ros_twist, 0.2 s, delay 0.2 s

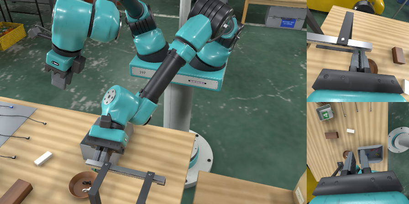R 771 -157 284, 6 -34 -94, -100 -5 -4, 16. L 895 -6 125, 89 4 -45, 5 -100 0, 3. Camera 1268 272 693, -74 -25 -62, -32 95 -1

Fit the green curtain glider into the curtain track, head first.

right_twist: {linear: {x: 0.000, y: 0.000, z: 0.000}, angular: {x: 0.00, y: 0.00, z: 0.00}}
right_gripper: {position: 0.016}
left_twist: {linear: {x: -0.001, y: 0.032, z: -0.004}, angular: {x: 0.00, y: 0.00, z: 0.00}}
left_gripper: {position: 0.000}
